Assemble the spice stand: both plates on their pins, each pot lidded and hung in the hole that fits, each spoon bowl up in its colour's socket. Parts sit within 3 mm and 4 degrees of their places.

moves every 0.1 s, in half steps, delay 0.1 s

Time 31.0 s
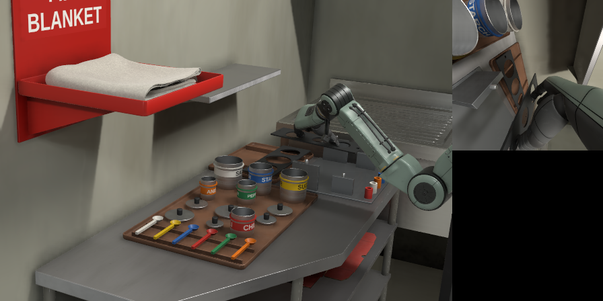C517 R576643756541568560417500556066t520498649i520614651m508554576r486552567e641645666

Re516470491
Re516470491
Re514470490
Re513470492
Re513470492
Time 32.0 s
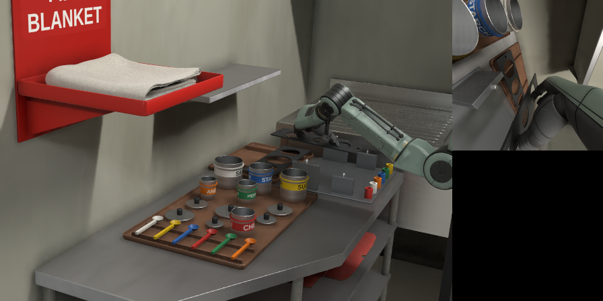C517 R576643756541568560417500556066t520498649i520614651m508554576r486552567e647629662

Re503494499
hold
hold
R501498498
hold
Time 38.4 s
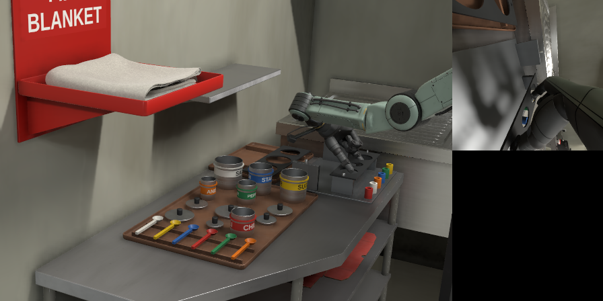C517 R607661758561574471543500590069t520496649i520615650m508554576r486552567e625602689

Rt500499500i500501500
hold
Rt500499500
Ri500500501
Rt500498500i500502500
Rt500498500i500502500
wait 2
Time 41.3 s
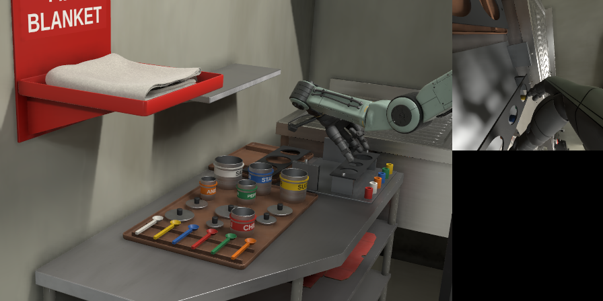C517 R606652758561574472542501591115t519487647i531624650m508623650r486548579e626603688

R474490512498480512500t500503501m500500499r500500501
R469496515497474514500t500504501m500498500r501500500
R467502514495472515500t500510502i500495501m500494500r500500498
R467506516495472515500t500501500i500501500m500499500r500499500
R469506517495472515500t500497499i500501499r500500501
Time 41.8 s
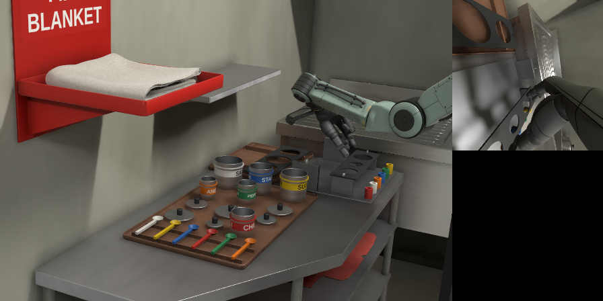C517 R598651762557580482519508598103t520496650i530617652m508619650r487549578e628606686

R469506517496470518500
R469506517496470518500
R469506517497472516500
R469506517495472515500
R471508515495474515500
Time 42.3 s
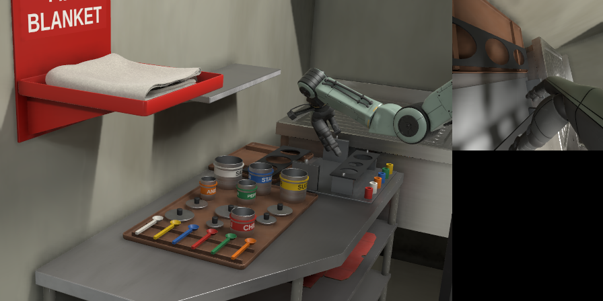C517 R588653767548587493490514599108t519491648i530616652m508621650r487548580e631609685

R479506512497480514500
R487504508499486510500
R494500504498492506500
R497500501
hold
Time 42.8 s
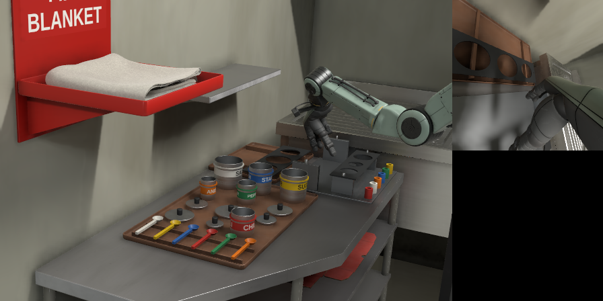C517 R584654770542591497474515595108t519491648i530616652m508621650r487548580e633610686

hold
hold
hold
Re500508500
R502498501e499516502
Re497522503
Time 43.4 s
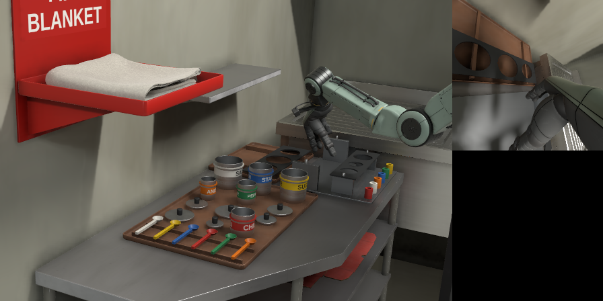C517 R584655770541591497474515595108t519491648i530616652m508621650r487548580e633612686

Re496522505
Re494526504
Re494528504
Re494530506
Re494530506
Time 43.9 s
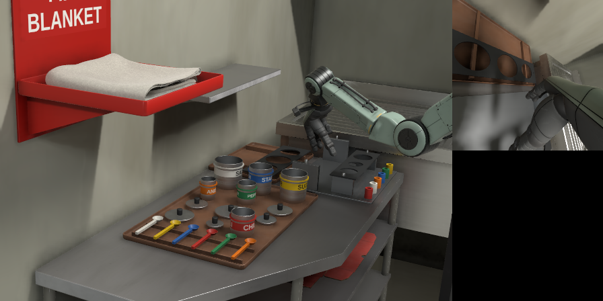C517 R584654770541591497474515595108t519491648i530616652m508621650r487548580e631620687

Re491528507
Re491526507
Re491526507
Re494524506
R500500500e494520504
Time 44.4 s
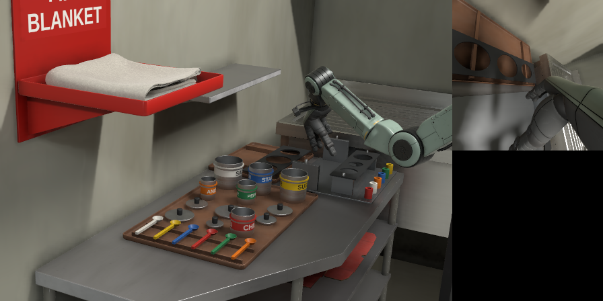C517 R584654770541591497474515595108t519491648i530616652m508621650r487548580e629628689

R500500500e494514504
Re497512503
R500502500
hold
hold
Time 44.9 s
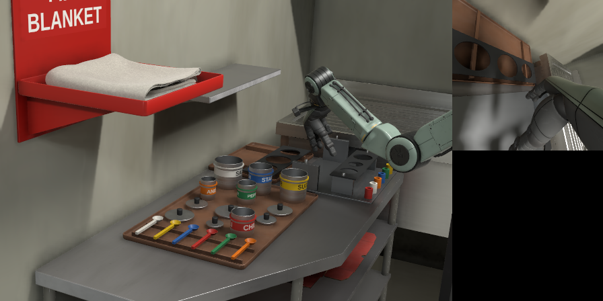C517 R584654770541591497474515595108t519491648i530616652m508621650r487548580e629630690

R492502504499494504500
R485504507497486508500
R478506514496478511500
R473506516497474516500
R469506517497472516500
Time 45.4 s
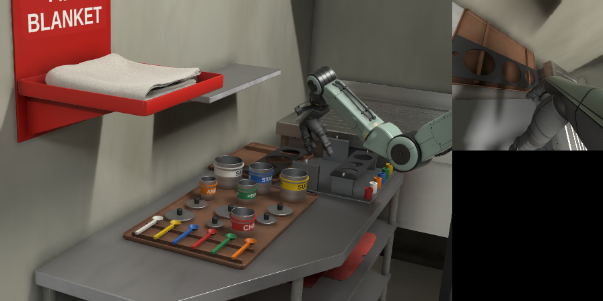C517 R578656773534594500459515590108t519491648i530616652m508621650r487548580e630630692

R469508517495470515500
R470508519494470517500
R468506518495472520500
R465506520496472518500
R463506521494470517500
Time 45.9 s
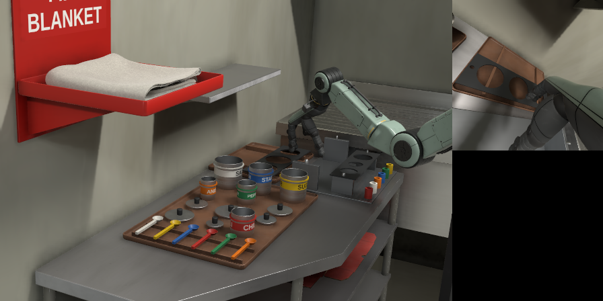C517 R568658778520598503433511574108t519491648i530616652m508621650r487548580e633628696

R458508523494470517500
R452510528496472518500
R450510527496474518500
R450508527497476516500
R455508524497480514500
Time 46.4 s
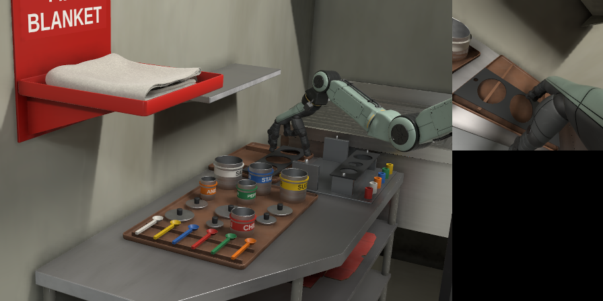C517 R555661785506600501415504553108t519491648i530616652m508621650r487548580e631617706

R462506518498484512500
R477504511499490508500
R492500506501496504500
hold
hold
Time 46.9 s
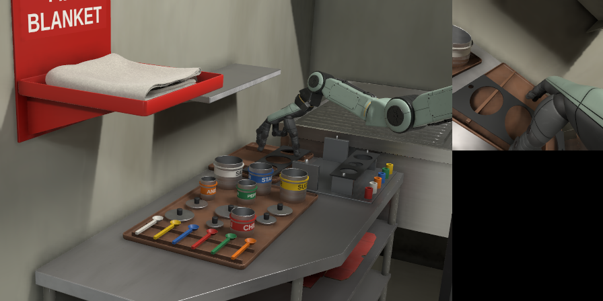C517 R549662788500600500411500546108t519491648i530616652m508621650r487548580e630609710

R500502500
R500512500
R500524500
R500530500
R500530500
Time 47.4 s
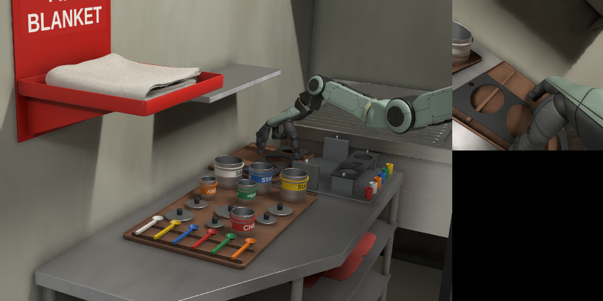C517 R549666788500600500411500546108t519491648i530616652m508621650r487548580e630609710

R502526501
R502518501
R500508500i500501499
Ri500502498
Ri501503498
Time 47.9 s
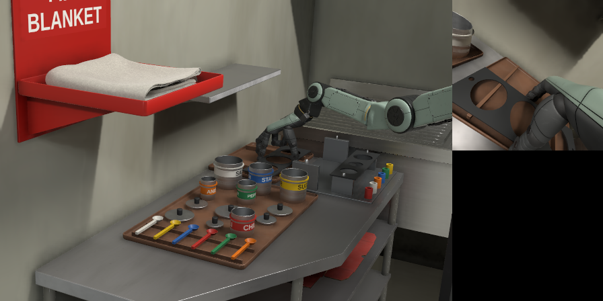C517 R549670788500600500411500546108t519491648i530614652m508621650r487548580e630609710

Ri501511495
Rt500504501i501512497m500498500
Rt500507501i500507498m500495500
Ri500501500m500495500
Rt500501500i500499500m500495500
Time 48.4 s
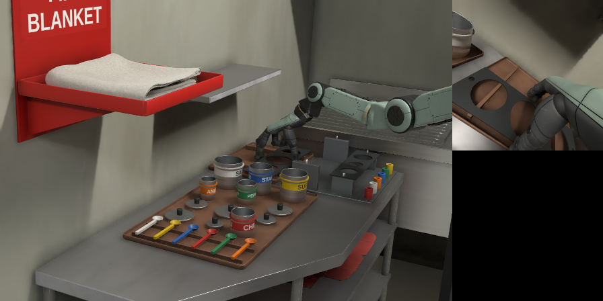C517 R549670788500600500411500546108t519494649i531625649m508617650r487548580e630609710

Rm500495500
Rt500503501i500498501m500499501
Rt500510502i500494502m500497501r500500498
Rt501516502i499491502m500494500r500500496
R500500500t501517502i499492502m500492500
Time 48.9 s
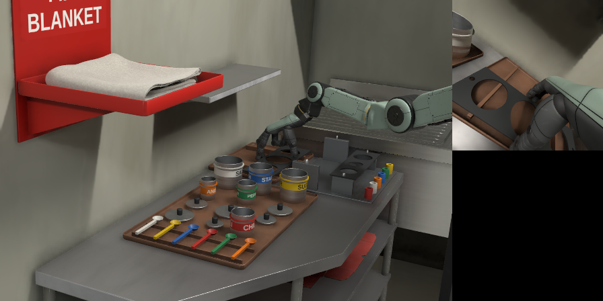C517 R549670788500600500411500546101t519496649i531619651m508615650r487549578e630609710

R500488500r500500496
R500474500i500497501m500490500r500500497
R500464500r500500497
R502462501t499513501r500500497
R502474501
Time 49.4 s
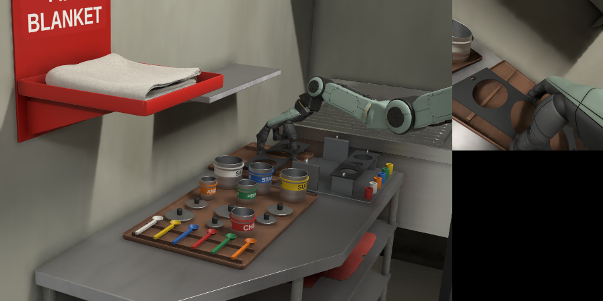C517 R549664788500600500411500546100t520498649i530618651m508616650r487549573e630610710

Rr500501497
hold
Rr500501497
R503496499
R515482493r499501498
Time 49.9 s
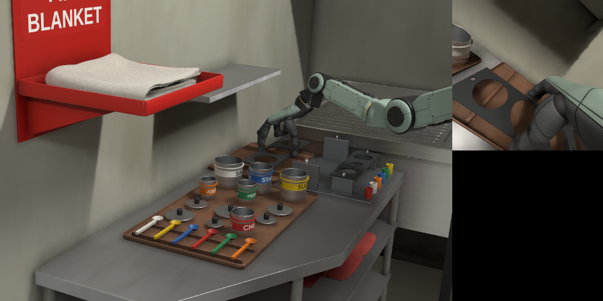C517 R549662788500600500411500546100t520498649i530617651m508616650r487550569e630610710

R531466485500498500500
R543454479
R551446476497498501500t498513502r500501499
R557448469
R568456465498496499500
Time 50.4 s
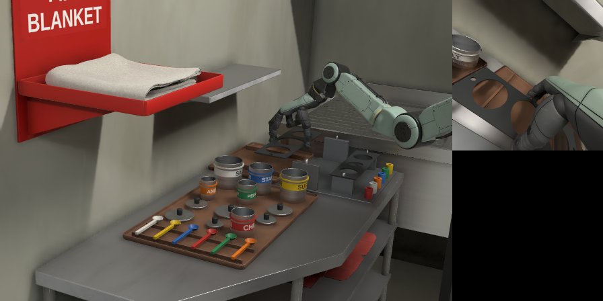C517 R561650782499600500411499545100t519498649i530617651m508616650r486551567e637622706

R576470459
R581488452496496501500
R574504454
R556514467496498499500
R533514480
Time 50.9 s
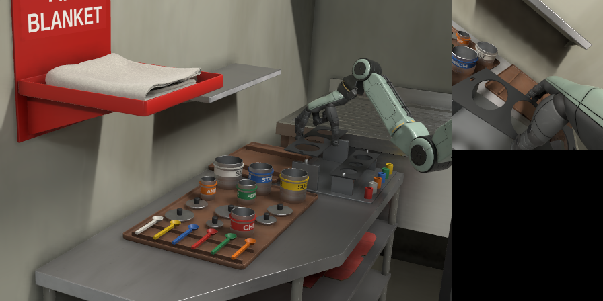C517 R581648771497600500409498542100t518498650i530617652m508616650r486551567e648635699

R514508490
hold
R500500500
hold
R500502500499500497500t501513501
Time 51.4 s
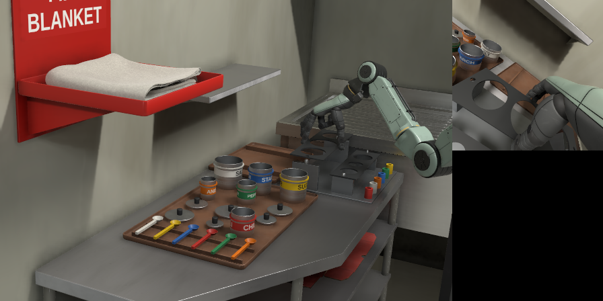C517 R583649770498600498409499542100t518498650i530617652m508616650r486551567e649636698

R498506499
R498512499498502499500
R500516500
R500516500
R500516500
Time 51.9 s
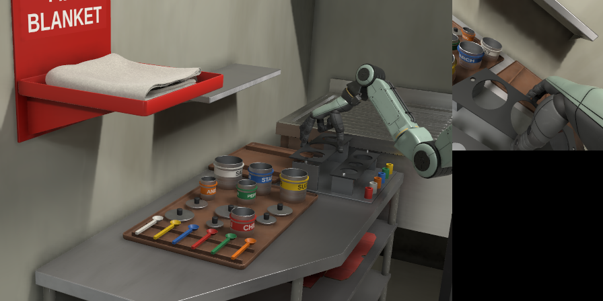C517 R582653770499600497410501543100t519498649i530617651m508616650r486551567e649637698

R500512500
R500506500
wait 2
R500502500t500507501i500498500m500494500
Rt500501500i500499500m500499500
Rt500499500i500501500m500501500
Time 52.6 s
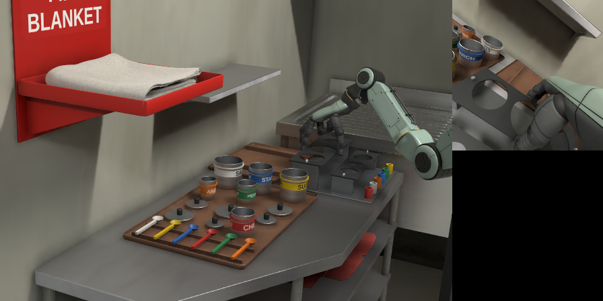C517 R582654770499600497410500543100t519497649i530617651m508616650r486551567e650638697

hold
Rt500499500i500501500m500501500
hold
hold
hold
R500484500
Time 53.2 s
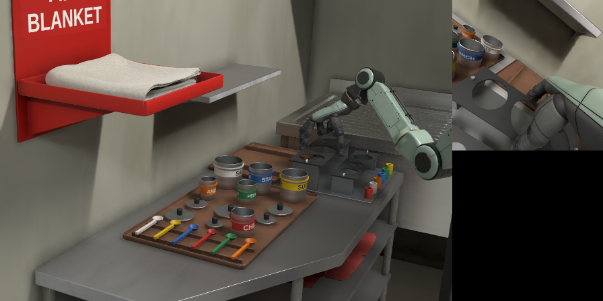C517 R582654770499600497410501543104t519495649i531619651m508618650r486551567e650638697

R500468500
R500454500r500500501
R501450498t500498500i500502499m500503500r500498506
R500468500r500497508
Rt501498500r500497508
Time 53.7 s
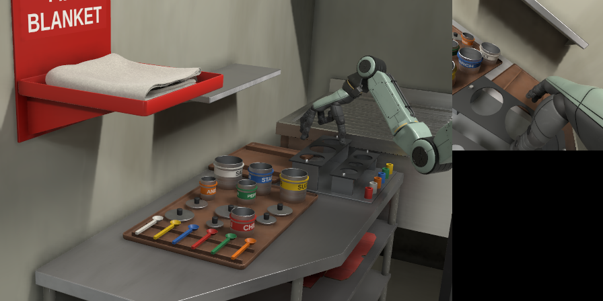C517 R582644770499600498410500543106t519493649i530617652m508620650r486549572e648634700

Rt501499500i501505498r500499506
Ri501507498r500500504
Rt500499500r500500503
hold
hold
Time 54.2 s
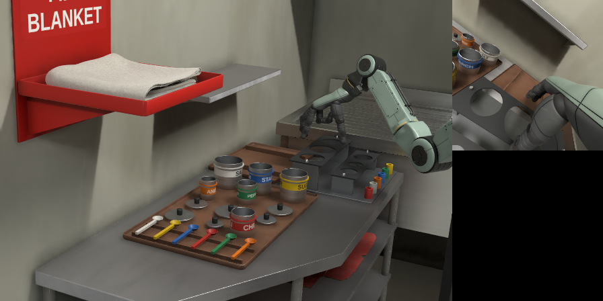C517 R582644770499600497410501543109t519491649i531620651m508620650r486548579e648634700

Ri500502499 B497500506
Ri500502499 B491500516
B484500528
R496498494i500505498 B479499538
B474499547
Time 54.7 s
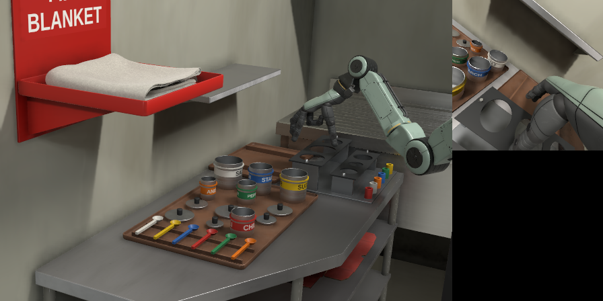C517 R568644756499600497407500536108t519491649i530617652m508620650r486548579e639634692

R499500497 B471499552
B468498557
B467498561
R499498497 B467498559
B468498557
